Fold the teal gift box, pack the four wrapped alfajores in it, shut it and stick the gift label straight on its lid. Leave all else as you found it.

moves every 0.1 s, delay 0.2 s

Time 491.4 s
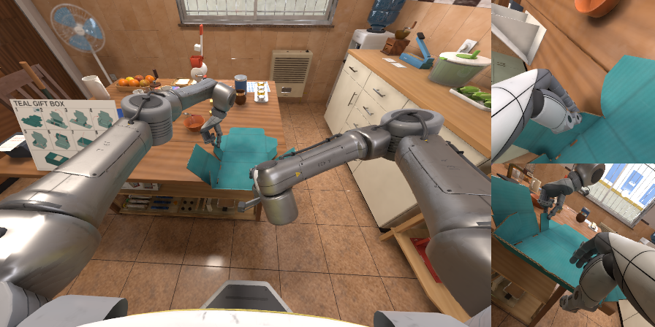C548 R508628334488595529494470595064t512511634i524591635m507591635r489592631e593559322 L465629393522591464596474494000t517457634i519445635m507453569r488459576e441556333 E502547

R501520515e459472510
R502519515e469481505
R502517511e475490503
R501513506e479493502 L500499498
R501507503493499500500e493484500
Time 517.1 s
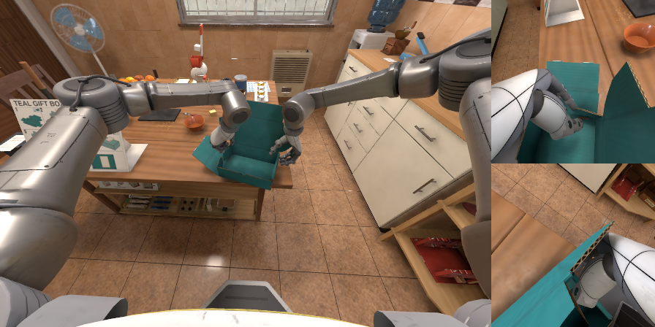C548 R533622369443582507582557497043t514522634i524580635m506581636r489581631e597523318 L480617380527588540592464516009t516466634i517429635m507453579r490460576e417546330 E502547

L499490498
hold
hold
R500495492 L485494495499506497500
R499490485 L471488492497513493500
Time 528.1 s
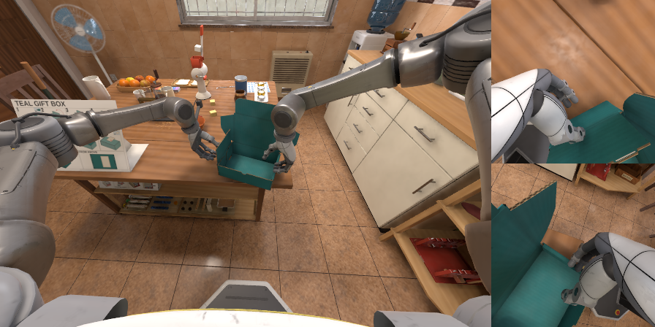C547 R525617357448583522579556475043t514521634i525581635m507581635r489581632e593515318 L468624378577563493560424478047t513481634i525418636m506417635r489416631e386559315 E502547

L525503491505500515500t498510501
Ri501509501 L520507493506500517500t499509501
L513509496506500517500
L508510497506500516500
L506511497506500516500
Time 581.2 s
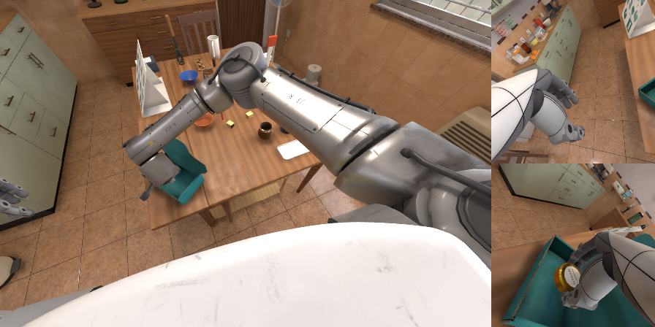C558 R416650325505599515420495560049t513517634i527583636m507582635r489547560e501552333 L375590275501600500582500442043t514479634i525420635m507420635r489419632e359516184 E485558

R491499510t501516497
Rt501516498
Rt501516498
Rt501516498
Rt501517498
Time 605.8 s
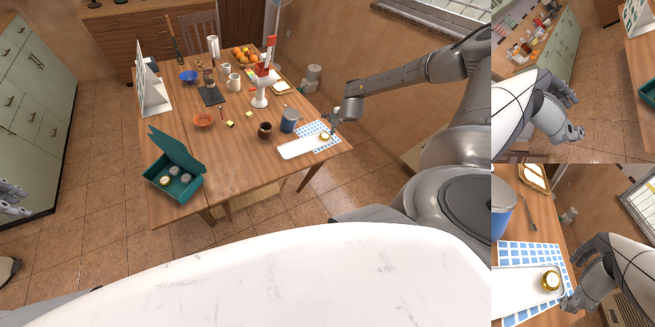C558 R609653397515599502528493596067t512509634i525593635m507592635r489543571e617534325 L374589275501600500582500442043t514479634i525420635m507420635r489419632e359516183 E485558

hold
hold
R504516505t500498500i500502500m500503500
R508534511
R508541513
R507538512
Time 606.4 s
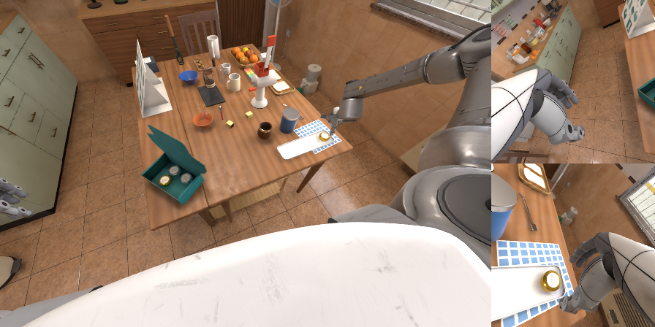C558 R610656398515599502528493596068t512509634i525593635m507593635r489543571e616537327 L374589275501600500582500442043t514479634i525420635m507420635r489419632e359516183 E485558

R506533509
R505528506
R503523503
R502518501
R500510501
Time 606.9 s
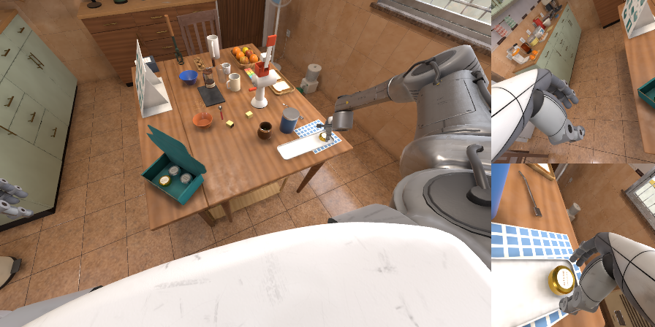C558 R614675404515599502528494596071t512507634i525594635m507595635r489543571e608554332 L374589275501600500582500442043t514479634i525420635m507420635r489419632e359516183 E485558

R500503500
hold
hold
hold
R500499499
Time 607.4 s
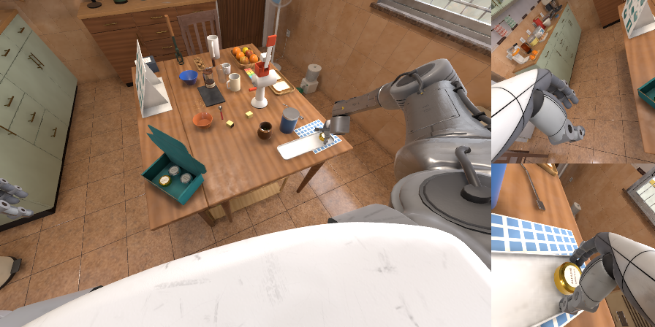C558 R614681404515599502528494596071t512508634i525594635m507595635r489543571e606559333 L374589275501600500582500442043t514479634i525420635m507420635r489419632e359516183 E485558

Rt501504500i500496500m499496500
Rt501508500i500492500m499493500
Rt502511500i500490500m500490500
Rt502511500i500490500m500490500
Rt501504500i500499500m500495500
Rt500499500m500499500
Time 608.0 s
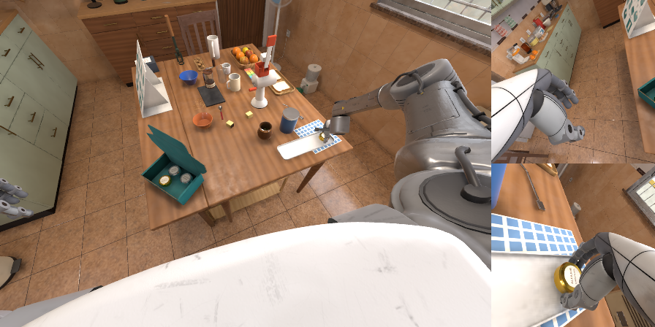C558 R614681405515599502528493596054t513516634i526586635m507586636r489543571e606559333 L374589275501600500582500442043t514479634i525420635m507420635r489419632e359516183 E485558

Rt500506500i500497500m500498499r500500499
Rt501513498i499493499m500495498r500500497
Rt501516498i499492499m500493498
Rt501515498r500500497
Rt501516498i499491499m500492499r500500497
Rt501516498r500500497
Rt501515497r500500497
Rt501516497m500492498r500501497
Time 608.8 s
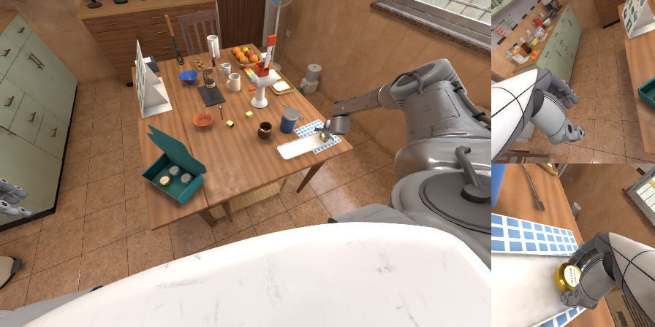C558 R614681405515599502528493596050t513518634i525585635m507583635r489544567e606559333 L374589275501600500582500442043t514479634i525420635m507420635r489419632e359516183 E485558

Rt501516497r500501497
Rt500515498
Rt500515498r500501498
Rt500516498
Rt500516497r500501499
Rt500516497r500501499
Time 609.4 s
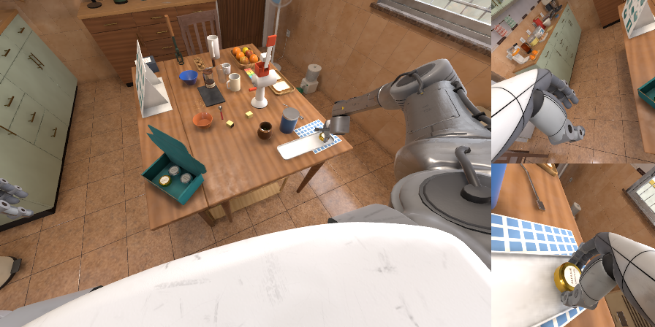C558 R614681405515599502528493596049t513518634i525584635m507583635r489545561e606559333 L374589275501600500582500442043t514479634i525420635m507420635r489419632e359516183 E485558

Rt500516497
Rt500516497
Rt500516497
R500498499t500516497
Rt500516498
Rt500516498
Rt500516497
Rt500516497
R499496498t500516497
R497481494t500516497
R493465490t500516497e513467495
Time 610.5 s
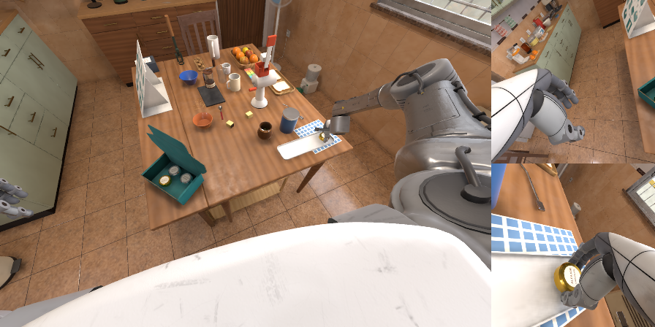C558 R614681405515599502528493596049t513518634i525584635m507583635r489546560e606559333 L374589275501600500582500442043t514479634i525420635m507420635r489419632e359516183 E485558

R486460486500499500500t500516497e513463494
R479464481500497500500t500516498i500491499e513468492
R467472476500495500500t500516498e510474492
R456480470499492500500t500516498
R448486467499490500500t500516497i499492499
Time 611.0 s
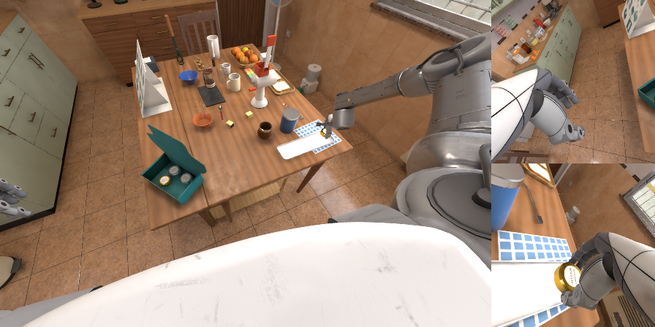C558 R609665399515599504526492596049t513518634i526584635m507583635r489546560e613544329 L374589275501600500582500442043t514479634i525420635m507420635r489419632e359516183 E485558

R444489465499490500500t500516497
R442489463499490500500t500516497
R442489463499489500500t500516497e491496507
R442490464500489501500t500516498e486498511
R443490464500490501500t500516498e483501513
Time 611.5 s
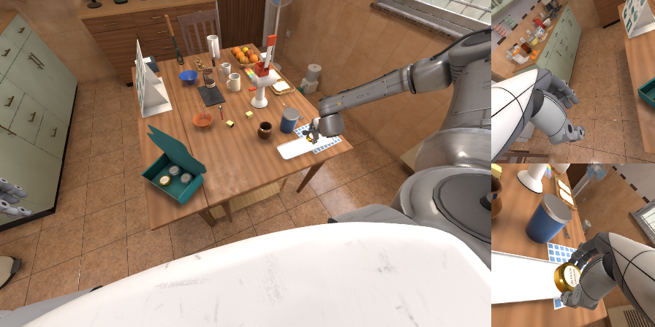C558 R585658384515599506512492599049t513518634i526584635m507583635r489546560e615538327 L374589275501600500582500442043t514479634i525420635m507420635r489419632e358516183 E485558

R443490463499490500500t500516498e478503516
R443490464499489500500t500516497
R443490464499489500500t500516497
R444490463499490500500t500516497
R444490464500490500500t500516497
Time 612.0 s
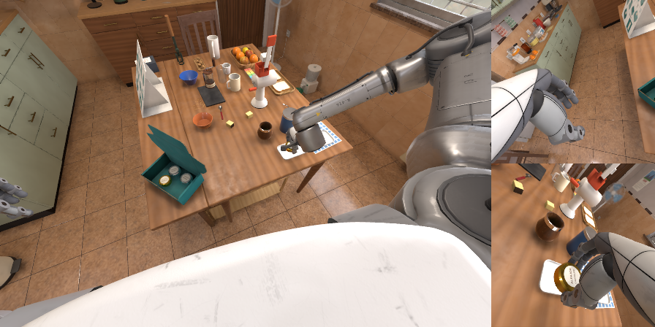C558 R551652363513599509490492599049t513518634i526584635m507583635r489546560e606539334 L374589275501600500582500442043t514479634i525420635m507420635r489419632e359516183 E485558

R444490464500489500500t500516498m500493499e454509520
R445490464500489500500t500516498e450510519
R445490464500489500500t500516497e448511517
R447491461499490500500t500516497e446514513
R450492458499490500500t500516497e443515509
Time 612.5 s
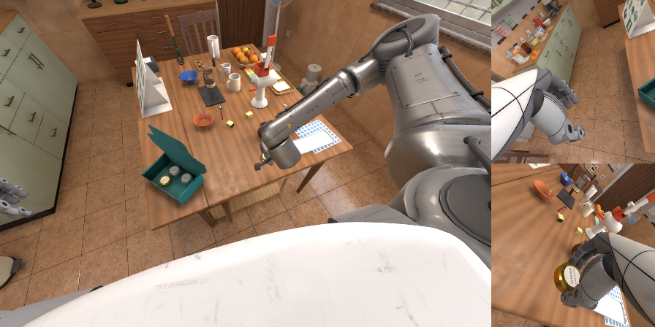C558 R524647346512599511473493596049t513518634i526584635m507583635r489546560e584545345 L374589275501600500582500442043t514479634i525420635m507420635r489419632e359516183 E485558

R454494454500489501500t500516497e443518505
R457496451500489501500t500516497e441521500
R460498448500490500500t500516498
R463499447500490500500t500516498e432516491
R463500453499489500500t500516498e433504487
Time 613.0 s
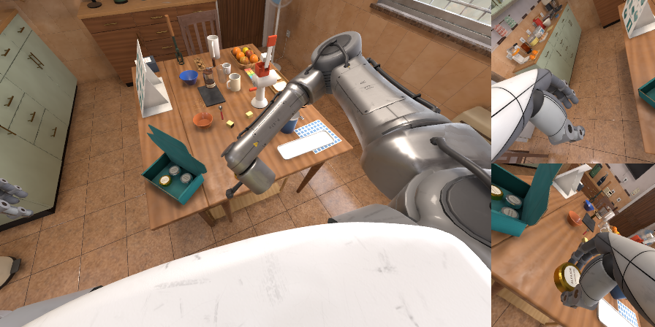C558 R494643321509599513453493588049t513518634i526584635m507583636r489546560e553554349 L374589275501600500582500442043t514479634i525420635m507420635r489419632e359516183 E485558

R462501463499489500500t500516497e445502485
R459502477500490500500t500516497
R457504491500490501500t500516497
R453505506499490501500t500516497e489498496
R450505518499490501500t500516497e497498499
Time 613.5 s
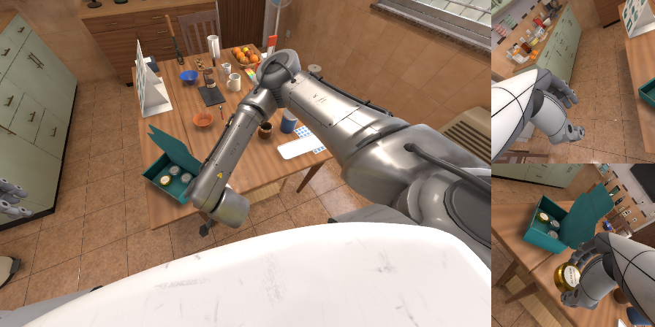C558 R473644300508599515437493577049t513518634i526584635m507583636r489546560e521559343 L375590275501600500582500442043t514479634i525420635m507420635r489419632e359516184 E485558

R449505526500490501500t500516498e496495499
R448506530500490501500t500516498
R447506531500490502500t500516498
R446505532500490502500t500516497
R447505533500490502500t500516497
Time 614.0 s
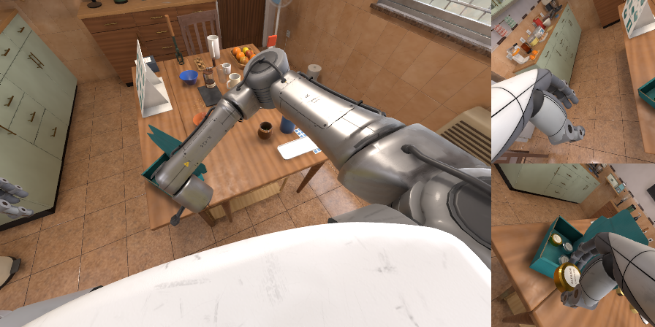C558 R445648308506599515424494564049t513518634i526584635m507583636r489546560e514557340 L375589275501600500582500442043t514479634i525420635m507420635r489419632e359516184 E485558

R451505531500491502500t500516497
R471502520500494502500t500516497
R491499509t500516498
Rt500516498
Rt500516498
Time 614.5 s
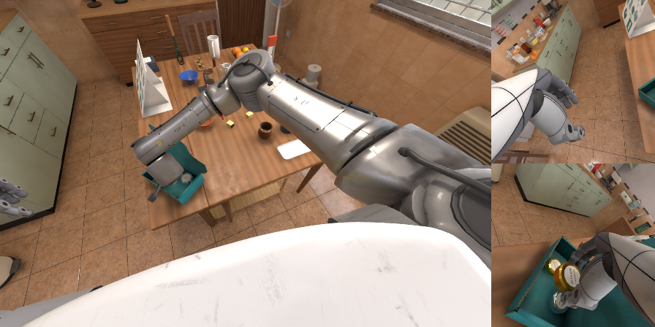C558 R419651322503599516415494552049t513518634i526584635m507583636r489546560e507556335 L375590275501600500582500442043t514479634i525420635m507420635r489419632e360516184 E485558

Rt501516497
Rt501516497
Rt501516497
R502500500t501516497
Rt501516498
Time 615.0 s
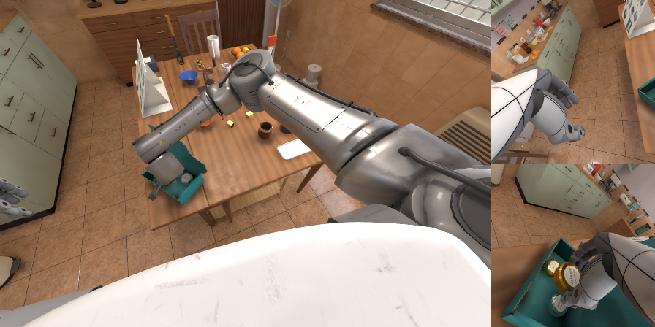C558 R419651323501599516414493551049t513518634i526584635m507583636r489546560e507556336 L375589275501600500582500442043t514479634i525420635m507420635r489419632e359516184 E485558

R502499500t501516498
Rt501516498
Rt501516497
R501509499t501516497
R502528498t501516497
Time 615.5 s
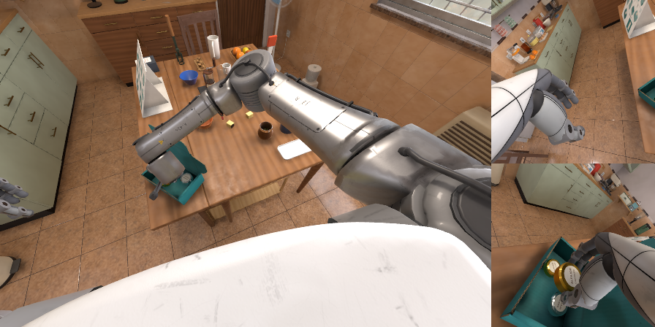C558 R419651323501599516414493551049t513518634i526584635m507583636r489546560e507556336 L375589275501600500582500442043t514479634i525420635m507420635r489419632e359516184 E485558

R502541498t501516498
R502543498t501516498
R502539498t501516498
R502535499t501516497
R502528499t501516497
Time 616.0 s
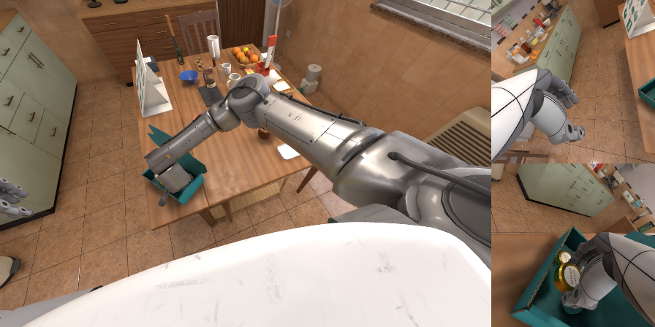C558 R420669323502599516414493551049t513518634i526584635m507583636r489546560e506567333 L375590275501600500582500442043t514479634i525420635m507420635r489419632e359516184 E485558

R502521499t501516497
R501512500t501516498e501513495
R501505499t501516498
R501500499500500500500t501516498
Rt501516497m499493498
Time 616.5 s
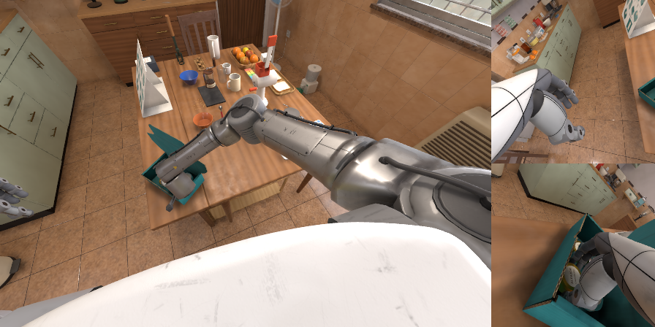C558 R420681323502599516414493551049t513518634i526584635m507583636r489546560e505578328 L375589275501600500582500442043t514479634i525420635m507420635r489419632e359516184 E485558

Rt501516497
Rt500508499i499496500m500496499
Rt500500501i501500500m501500500
Rt500499500i500501500m501501500
Rm500501500
R502500500t500500499i500501500m500501500
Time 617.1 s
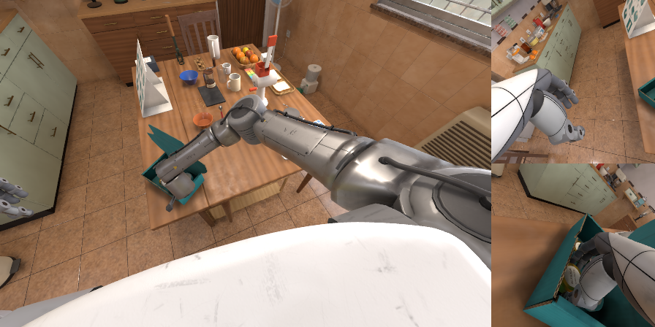C558 R420681323502599516414493551052t513516634i527585635m507584636r489546560e505578328 L375589275501600500582500442043t514479634i525420635m507420635r489419632e359516184 E485558

Ri500501500m500501500
Rt499496500i500505500m500505500r500500501
Rt499493500i499508500m500508500r500498505
Rt499492500i499505500m500506500r500499506
Rt499494500r500499506
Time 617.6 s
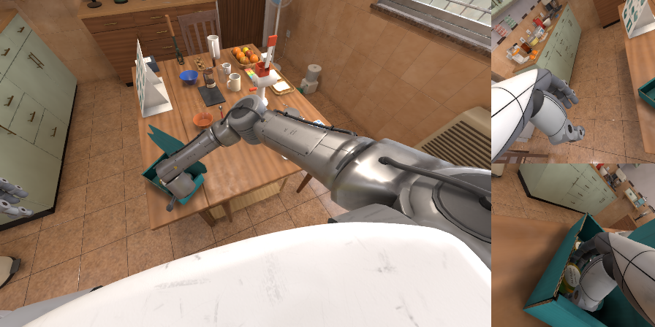C558 R420681323502599516414493551059t513514634i526589635m507588636r489546561e505578328 L375589275501600500582500442043t514479634i525420635m507420635r489419632e359516184 E485558

Rm499501500r500499506
hold
R501499499t500500501r500499503
hold
Rt500501500
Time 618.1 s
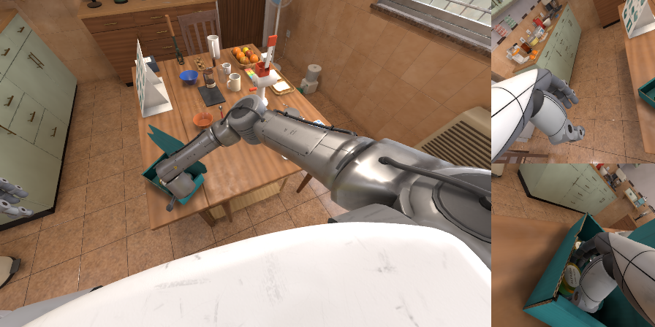C558 R420681323502599516414493551069t511507634i525593635m506592636r489543571e505578328 L375589275501600500582500442043t514479634i525420635m507420635r489419632e359516184 E485558

Rt500501500
R501490499t500502500
R501474499
R501461500
R501455500
R501451498
R501448495
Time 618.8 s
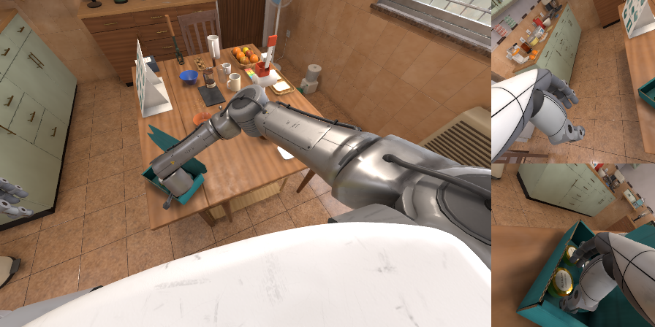C558 R420672323501599516414493551067t512509634i525593635m506593636r489543571e506571331 L375589275501600500582500442043t514479634i525420635m507420635r489419632e359516184 E485558

R501446492
R501446487e502466506
R505449485499501500500e503467505 L503499500
R512453487499502500500e506467506 L505499502500501500500
R523458492499505500500e512471507 L509498506500503500500
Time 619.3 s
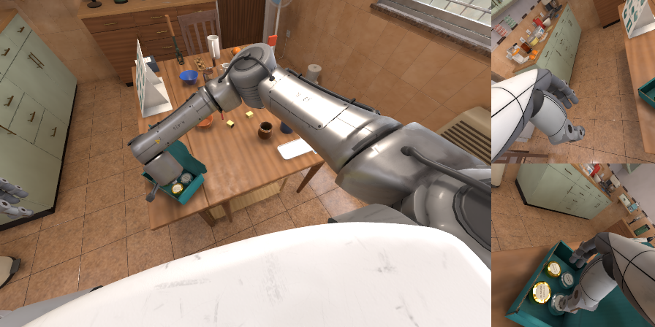C558 R420644320501599516414493551067t512509634i525593635m506593636r489543571e507552337 L375589275501600500582499442043t514479634i525420635m507420635r489419632e359516184 E485558

R535464499499508500500e523475511 L512498509500505500500
R541473504498509500500 L513498511500505501500
R538481507498508500500 L513498510500504501500e496490519
R535487507499508500500 L513499509500504500500e498488518
R535488507499508499500 L513500508500505499500e498492516
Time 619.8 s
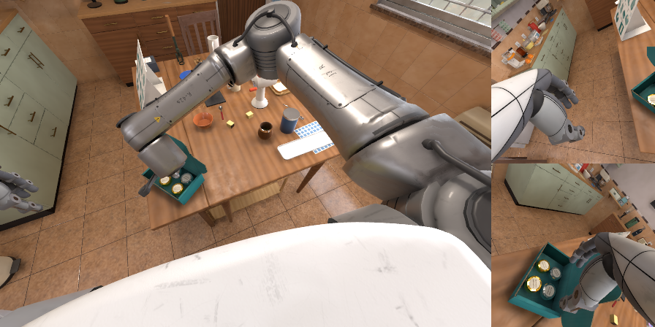C558 R433624317501599514420493560067t512509634i525593635m506593636r489543571e517537342 L379589279500600500578500438043t514479634i525420635m507420635r489419632e357515190 E485558

R543485509499510500500 L515498510501506500500e494500518
R554482512498512500500 L518498513501507500500
R561480514498514500500 L521498516500507500500
R563479515498514500500 L521498517500507500500
R562478515498514500500 L520498516500508501500
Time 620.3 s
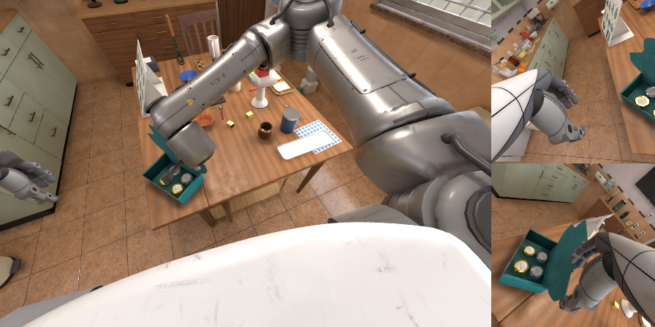C558 R455616322502599511432493573067t512509634i525593635m506593636r489543571e535531347 L386589285501600501572500430043t514479634i525420635m507420635r489419632e355513199 E485558

R562478514498514500500 L520498515500508501500e491516529
R562479513498515500500 L520498515500508500500
R562479513498515501500 L520499516500508500500
R562479514498514500500 L520498516500507500500
R563479515497514500500 L521498516500507500500
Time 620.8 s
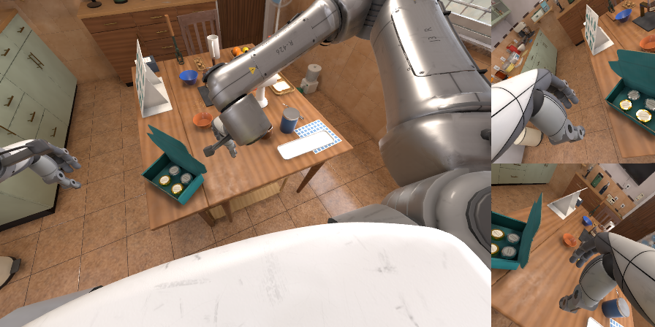C558 R487605330502600507453495588067t512509634i525593635m506593636r489543571e567521346 L396588294500600500561500421043t514479634i525420635m507420635r489419632e349520214 E485558

R562478515497514501500e571483462 L521499516500508500500
R562478514498514501500e569485455 L520499516501508500500
R562478513498514500500e566490449 L520498515501508500500
R561479513498514500500e560495445 L519498515500507500500
R541486509498510500500 L513499510500505500500
